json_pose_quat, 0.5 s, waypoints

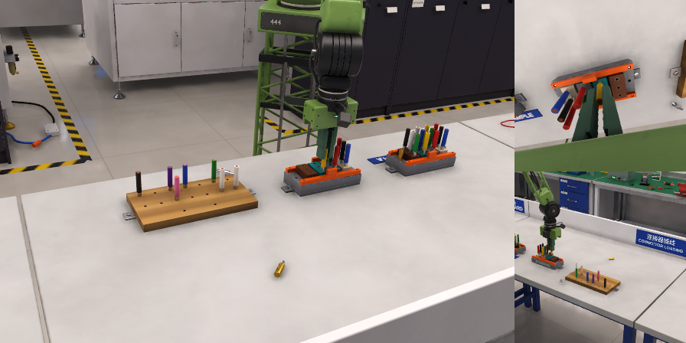R 867 176 75, 0 0 -100, 63 -78 0, 9. Base. Camera 1939 210 583, -87 -15 -46, -20 98 6
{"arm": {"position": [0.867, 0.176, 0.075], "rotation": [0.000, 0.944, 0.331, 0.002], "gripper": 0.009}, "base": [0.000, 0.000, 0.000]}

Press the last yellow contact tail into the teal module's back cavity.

{"arm": {"gripper": 0.019}}
